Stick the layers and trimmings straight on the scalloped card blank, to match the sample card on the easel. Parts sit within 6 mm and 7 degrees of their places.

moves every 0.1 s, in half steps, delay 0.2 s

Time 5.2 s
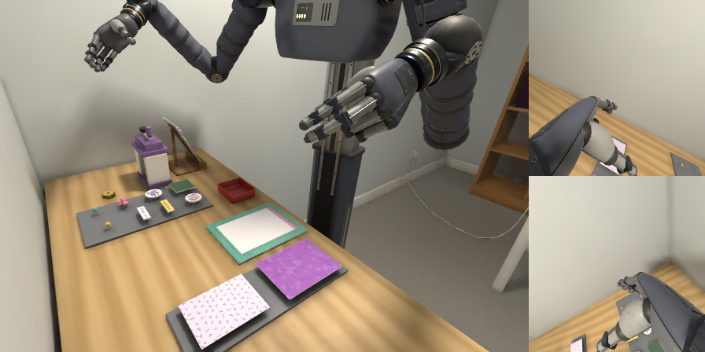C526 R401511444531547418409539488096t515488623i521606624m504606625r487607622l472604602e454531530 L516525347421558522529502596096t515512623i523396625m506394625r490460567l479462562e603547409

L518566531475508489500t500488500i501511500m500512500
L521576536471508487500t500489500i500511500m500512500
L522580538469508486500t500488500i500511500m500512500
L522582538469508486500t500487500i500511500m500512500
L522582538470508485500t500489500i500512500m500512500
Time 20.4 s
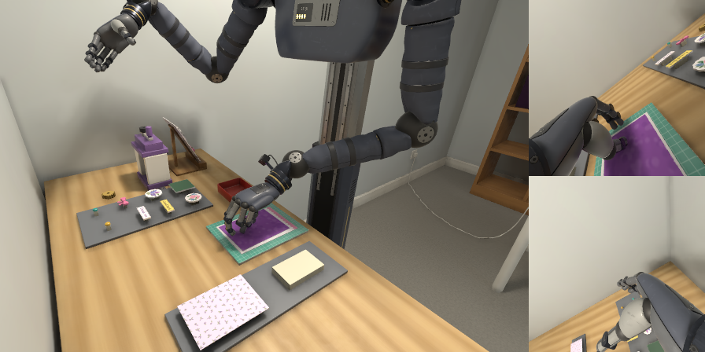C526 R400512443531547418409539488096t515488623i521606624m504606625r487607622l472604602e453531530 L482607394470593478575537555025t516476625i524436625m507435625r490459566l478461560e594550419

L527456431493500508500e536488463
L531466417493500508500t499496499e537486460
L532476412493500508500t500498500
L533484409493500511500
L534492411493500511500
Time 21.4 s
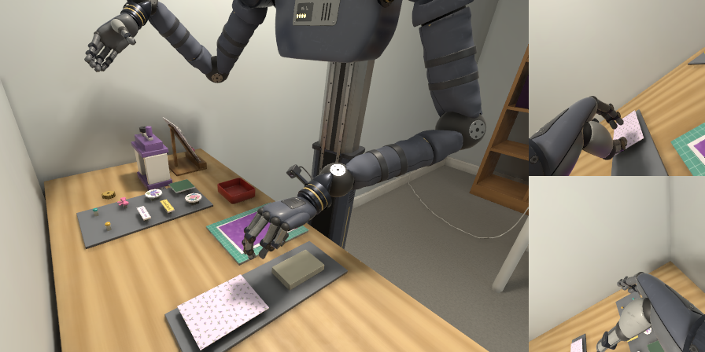C526 R401511443531547418409539488096t515488623i521606624m504606625r487607622l472604602e454531530 L496597353456584468567555550021t515471624i524435625m507435625r490459566l478461560e605546407

L503512498
hold
L502500499
L499500498
L495514496
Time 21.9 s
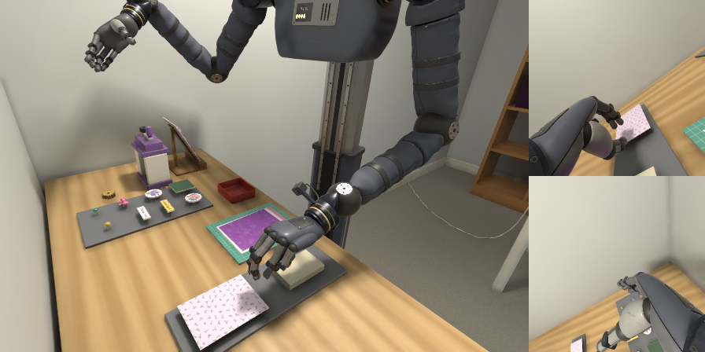C526 R401511444531547418409539488096t515488623i521606624m504606625r487607622l472604602e454531530 L498601350454582466566557548021t515471624i524435625m507435625r490459566l478461560e601548414

L490530494
L488538495
L484536493
L479524487
L476512482
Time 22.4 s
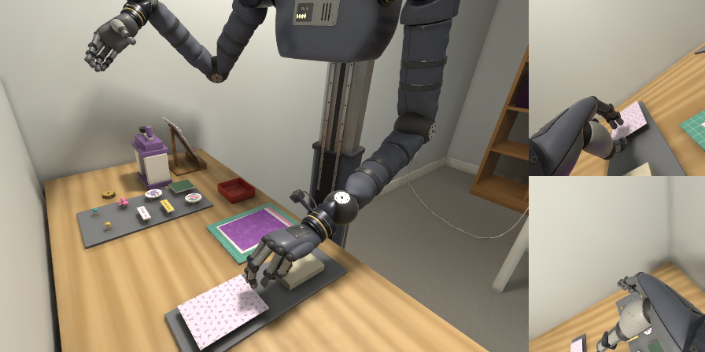C526 R401511444531547418409539488096t515488623i521606624m504606625r487607622l472604602e454531530 L496607349454582466566557548021t515471624i524435625m507435625r490459566l478461560e586551425

L486504485
L494500494501500502500
L500500500
hold
Lt500496500i500504500m500504500
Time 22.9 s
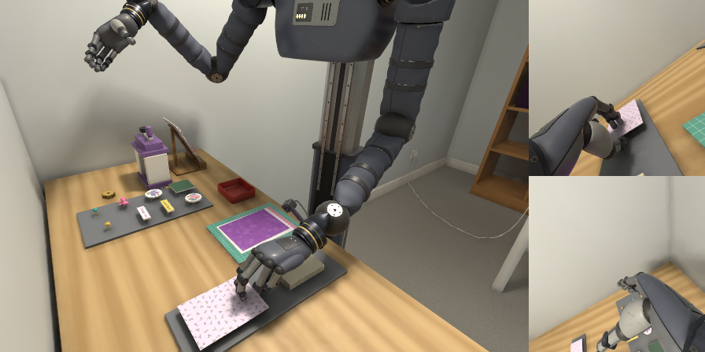C526 R401511443531547418409539488096t515488623i521606624m504606625r487607622l472604602e454531530 L492610346453582467566557549021t515471624i524435625m507435625r490459566l478461560e580551424

L500498500t500495500m500505500
L500496500t500495500i500505500m500505500
L500496500t500495500i500505500m500505500
L500496500t500496500i500505500m500505500
L500496500t500495500i500505500m499500500
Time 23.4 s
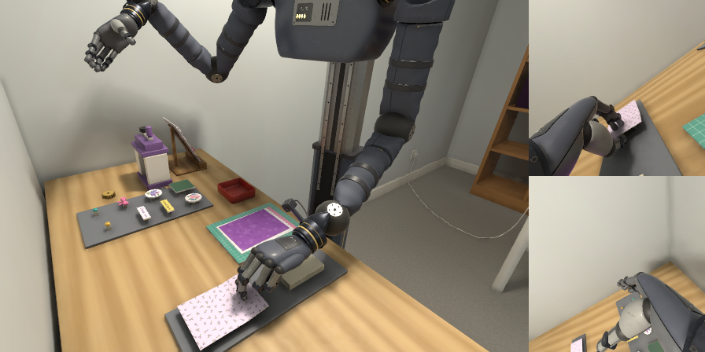C526 R401511443531547418409539488096t515488623i521606624m504606625r487607622l472604602e454531530 L492609346453582467566557549011t515466624i524440625m507440625r490459566l478461560e581551424

L499498498t500498499i500501499m500501499
L499498498t501493497i499503498m500503498r500500499l501500499
L499496498t501491497i499504498m500505498r500500497l501500497
Li499504499
L499496498t501493498i499505499m499505498r500500497l501500497
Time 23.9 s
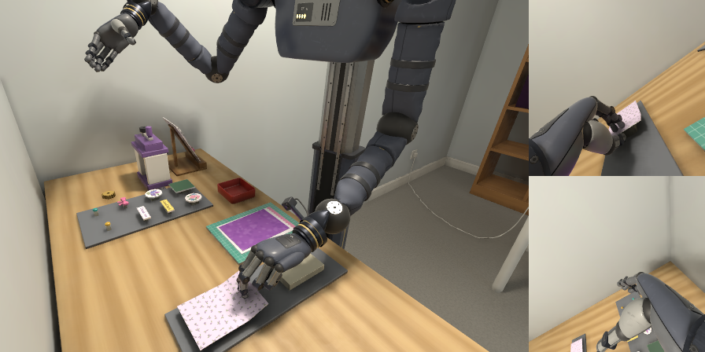C526 R401511444531547418409539488096t515488623i521606624m504606625r487607622l472604602e454531530 L492608346453582467566557549004t515462624i524443625m506442625r490459566l479461559e583551423

L494484494i499506498m499506498r500500497l501500497
L487468489t501493498i499506498r500500497
L481456488t501492497i499506498m500505498r500500497l500500498e574482381
L482452485t501491497r500500497l500499498e554474383
L477444484500500500500e531470394
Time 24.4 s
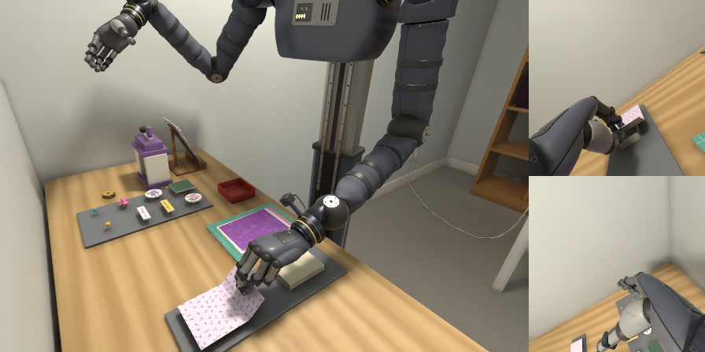C526 R401511444531547418409539488096t515488623i521606624m504606625r487607622l472604602e454531530 L489603344453582466566558548000t515459623i524446624m506446624r490460561l479461555e593549407

L473432481r500499498l500499498e518468404
L475420485t500492497i499505498m500505498r500499498e515466415
L481414495l500499499e514468429
L491436533r499499499e516484472
L502466575r499499499l500499499e516502519
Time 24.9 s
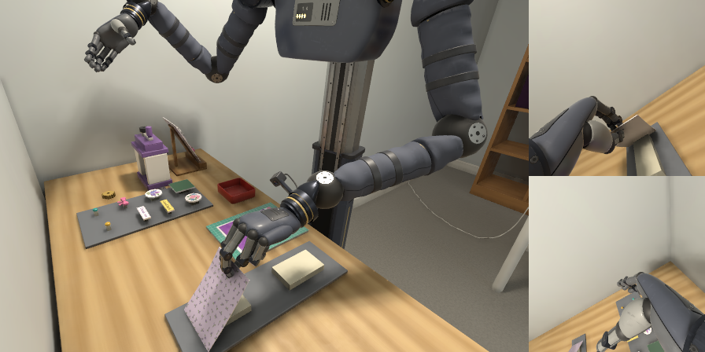C526 R401511444531547418409539488096t515488623i521606624m504606625r487607622l472604602e454531530 L483585340454582466566558548000t515458623i524446624m506446624r490459557l479460552e599541383

L504484599e515516547
L504488602500498500500e512520556
L503492600e507518560
L502494598e507516568
L502498598e505518580
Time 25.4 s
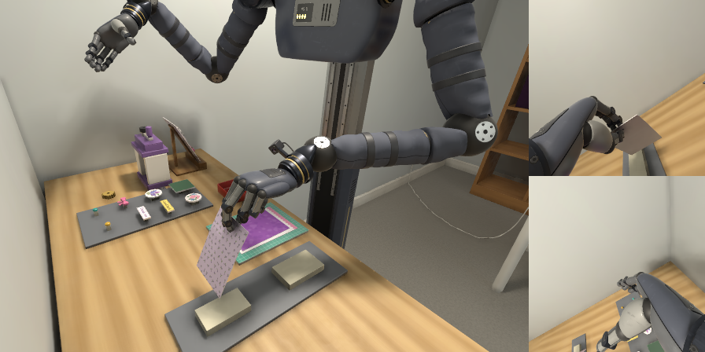C526 R401511444531547418409539488096t515488623i521606624m504606625r487607622l472604602e453531530 L484577361454582466566557549000t515458623i524446624m506446624r490458556l478459551e603544394

L503498600
L503500600500498500500
L503506597
L516526583
L531546565
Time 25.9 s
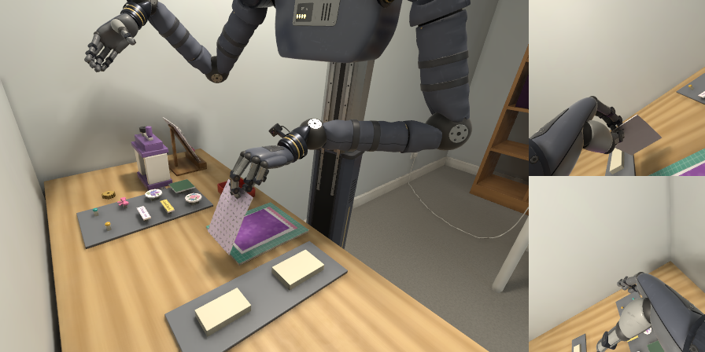C526 R401511444531547418409539488096t515488623i521606624m504606625r487607622l472604602e454531530 L485577388454582465565557550000t515458623i524446624m506446624r490458556l478459551e604547414

L543556549
L548556539
L549552532
L542546529
L529542522t502490496m500504498r500499499
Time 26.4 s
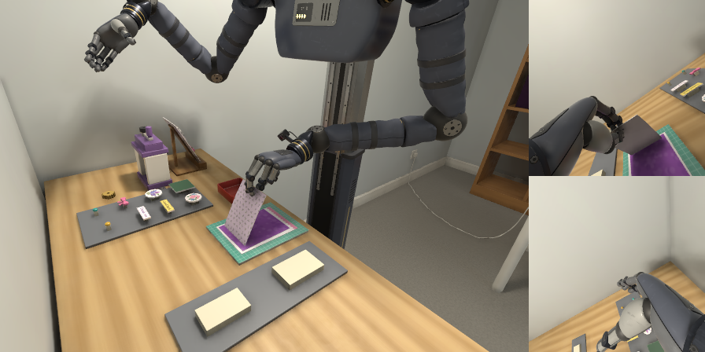C526 R401511444531547418409539488096t515488623i521606624m504606625r487607622l472604602e453531530 L495589403454582465565557550000t515459623i524446624m506446624r490458556l478459551e611544421

L520538514
L510524506
L503510501t501490497m499504498
hold
hold
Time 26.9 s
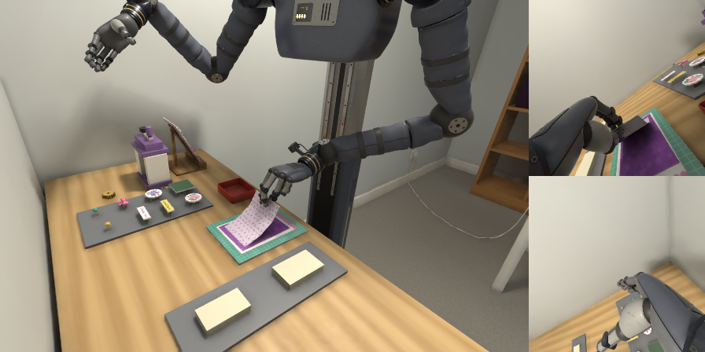C526 R401511444531547418409539488096t515488623i521606624m504606625r487607622l472604602e454531530 L501598408454582465565557550000t515458623i524447624m507446624r490457556l478459551e613544421

L501512502
L501526502
L504532502500502500500
L506532503
L506532503
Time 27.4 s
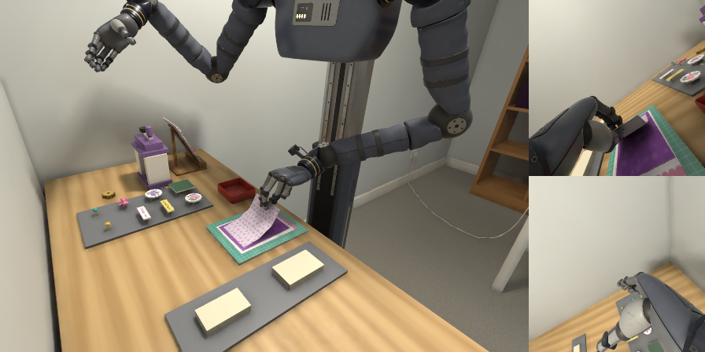C526 R401511444531547418409539488096t515488623i521606624m504606625r487607622l472604602e454531530 L501602408454582465565557550000t515458623i524446624m506446624r490457556l478459551e611544421

L506528503
L505516504
hold
hold
hold
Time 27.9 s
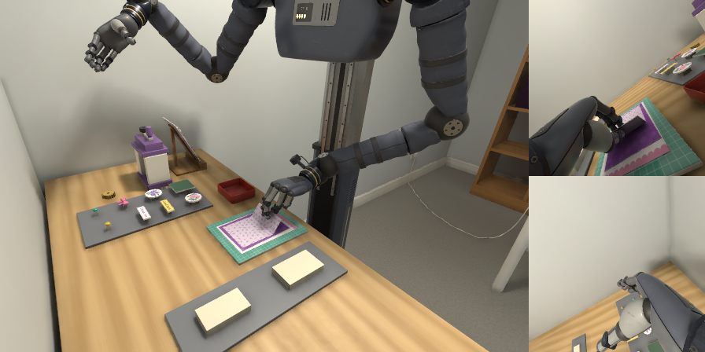C526 R401511444531547418409539488096t515488623i521606624m504606625r487607622l472604602e454531530 L502608409454582466565557549000t515458623i524446624m506446624r490457556l478459551e610545420

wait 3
Lt501495498i499503499m500502499
Lt501500500i500501500m500501500
Lt500502500i500498500m500498500
Lt500503500i500497500m500497500
Lt500503500i500496500m500496500
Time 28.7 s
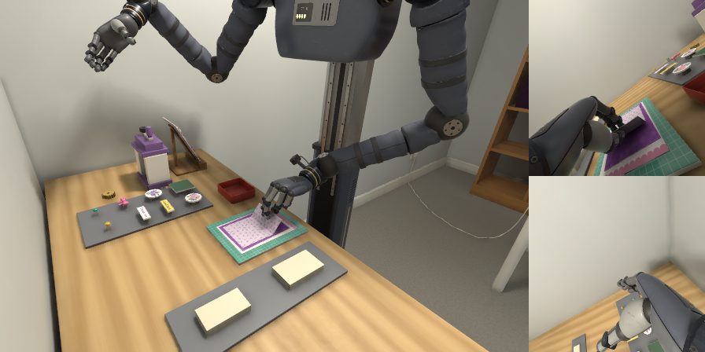C526 R401511444531547418409539488096t515488623i521606624m504606625r487607622l472604602e454531530 L502608409454582466566557549000t515460623i524446625m506446624r490457556l478459551e610545420

L500500500
Lt500502500
hold
hold
L501500502
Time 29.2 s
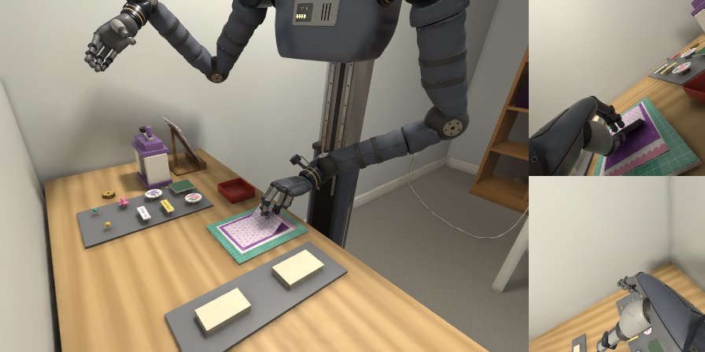C526 R401511444531547418409539488096t515488623i521606624m504606625r487607622l472604602e454531530 L502608409454582466566557549007t515464624i524442625m506442624r490457556l478459551e610545420

hold
hold
Lt500499500
hold
hold
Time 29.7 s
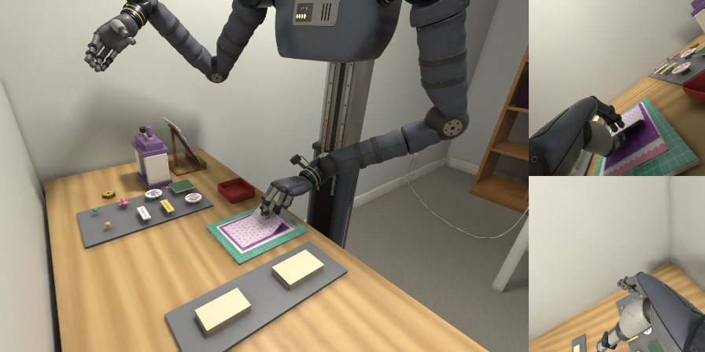C526 R401511444531547418409539488096t515488623i521606624m504606625r487607622l472604602e454531530 L502608409454582466566557549007t515464623i524442625m506442624r490457556l478459551e610545420

L511504507t501499499
L522506515
L528508521
L533506525t500501500
L528498521
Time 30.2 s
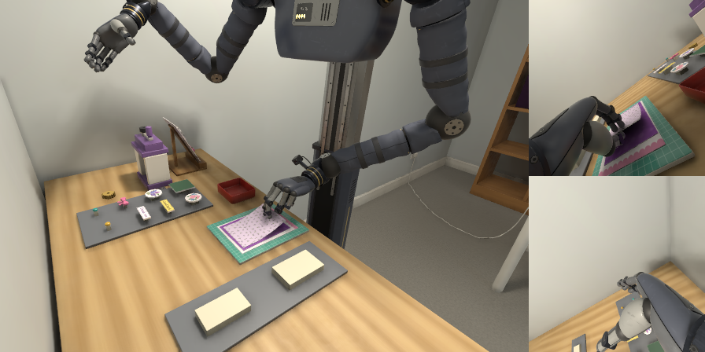C526 R401511443531547418409539488096t515488623i521606624m504606625r487607622l472604602e454531530 L506609412454582466566557549006t515462623i524442625m506442624r490457556l478459551e612544421

L523490516t500502501i500499500m500499500r500501504l500500503
L515478510t500503501i500498500l500501503
L507472505t500503502i500498501m500498501r500502507l501502506
L504480502t500503501l500501504
Lr500500503l500500503e501500495
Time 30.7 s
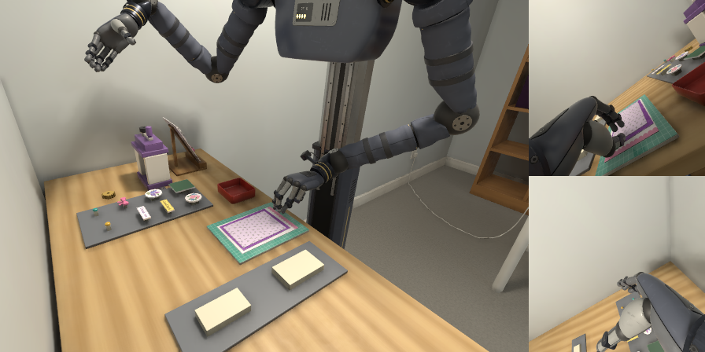C526 R401511444531547418409539488096t515488623i521606624m504606625r487607622l472604602e454531530 L511606415454582466566557549010t515465624i524440625m506440625r490459560l478460554e617541423

Lr500500502l500500502
Lr500500502
L495500496
L476496482504500495500r500500502l501500501
L455492466509500488500
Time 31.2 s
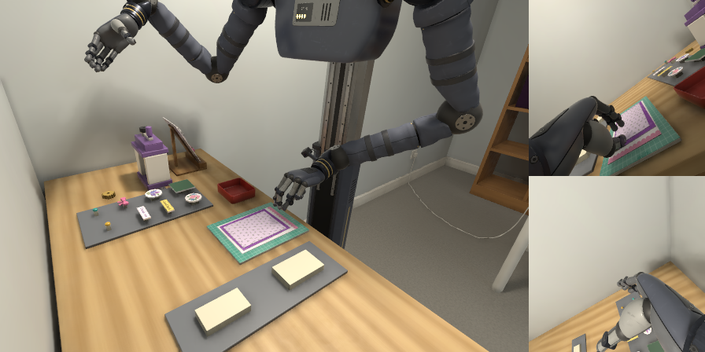C526 R401511444531547418409539488096t515488623i521606624m504606625r487607622l472604602e454531530 L511605415454582466566557549012t515467624i524440626m506440625r490459565l478460558e617541422

L439486455512500484500
L434484450512502484500l500500501e459520496
L431490450512502484500e447524480
L433498449512502484500
L443512457507500489500
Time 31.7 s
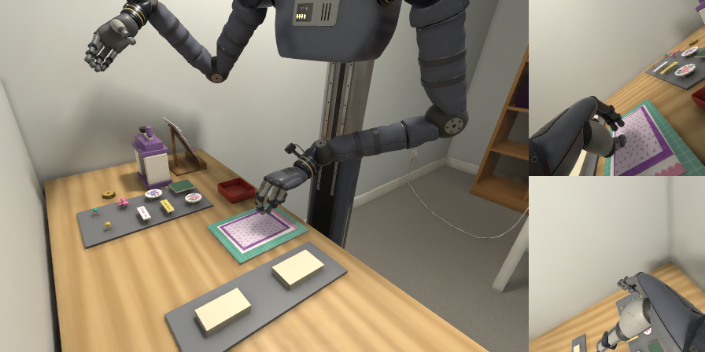C526 R401511444531547418409539488096t515488623i521606624m504606625r487607622l472604602e453531530 L496602404465590474573543554012t515467624i524440626m506440625r490459566l479461560e608546422

L455524466504500495500
L467526475
L478522483
L488520491
L496520498
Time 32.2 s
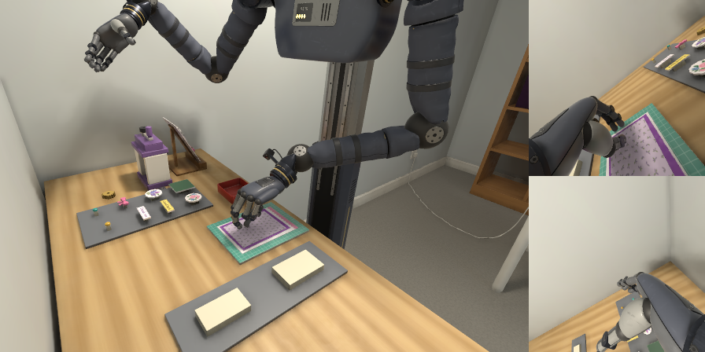C526 R401511444531547418409539488096t515488623i521606624m504606625r487607622l472604602e453531530 L484607396470593478575537555012t515467624i524440626m506440625r490459566l479461560e595550416

L500520500
L503520501
hold
L501514497t500504502
Lt500507502
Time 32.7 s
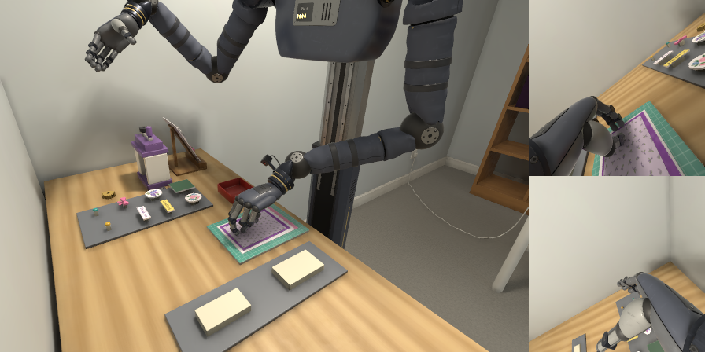C526 R401511444531547418409539488096t515488623i521606624m504606625r487607622l472604602e454531530 L484611396469593478575538555007t515462623i524440626m506440625r490459566l479461560e594550417

Lt500509503
L501508497t500511503
L502492499t500512503
L504476495t499513503
L506472474497494502500t499510502
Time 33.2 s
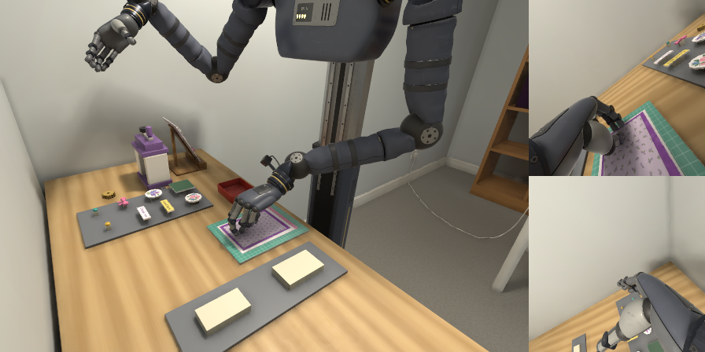C526 R401511444531547418409539488096t515488623i521606624m504606625r487607622l472604602e454531530 L484610396470593478575537555010t516465624i524440626m506440625r490459566l479461560e594550416

L507474448493488504500t500499500
L508474430490484506500t500495499
L512472421490480506500t500494499
L513472427490482506500
L510476438491486505500
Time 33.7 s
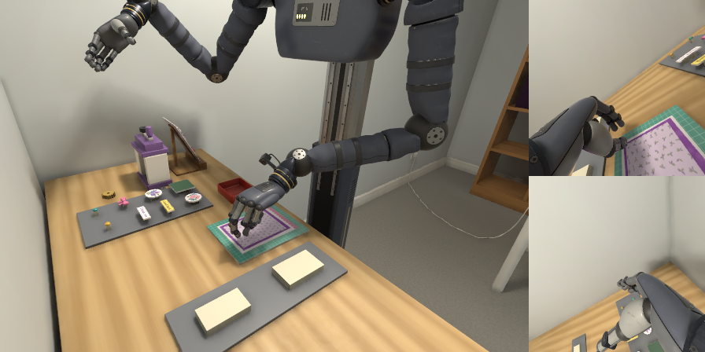C526 R401511444531547418409539488096t515488623i521606624m504606625r487607622l472604602e453531530 L486603381469590469567543561014t515469625i524440626m506440625r490459566l479461560e595550414

L507486464495492503500
hold
hold
hold
hold
L500500500
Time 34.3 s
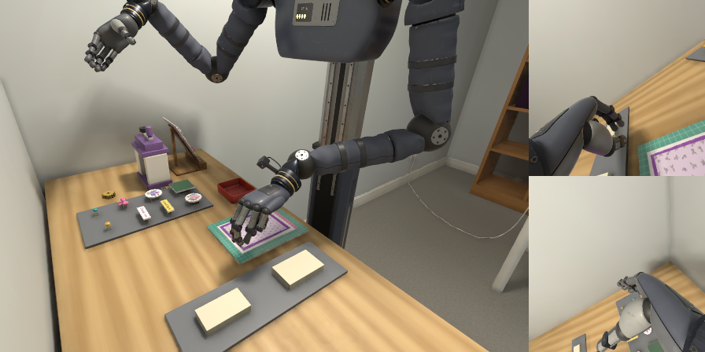C526 R401511444531547418409539488096t515488623i521606624m504606625r487607622l472604602e453531530 L487600373470588463562548563012t515467625i524440626m506440625r490459566l479461560e596549412

B500500506
B500500517
B500500530
R503500496 L502500499501498502500 B500500542
R502500495 L504500498 B500500552
B500500561
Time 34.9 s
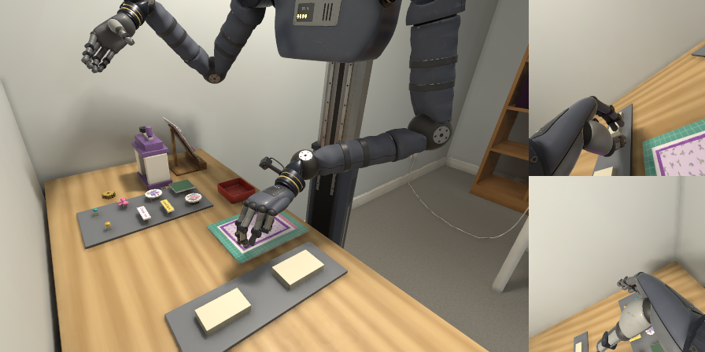C526 R402511435536547420410539482096t515488623i521606624m504606625r487607622l472604602e449531522 L493599369472588462558548567012t515467625i524440626m506440625r490459566l479461560e600549416

B500500568
R502500499 L502500499 B500500573
B500500576
B501500578
B501500577
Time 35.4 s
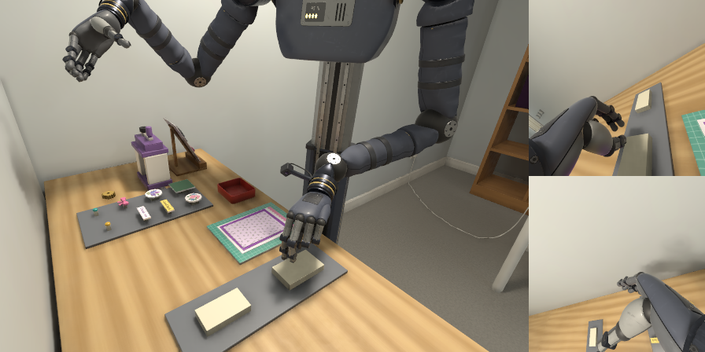C526 R415511400555547431417539461096t515488623i521606624m504606625r487607622l472604602e438531496 L519599359482588456539548579012t515467625i524440626m506440625r490459566l479461560e611549432

B500500575
B500500570
R500498502 B500500563
B500500554
L498500500 B500500544
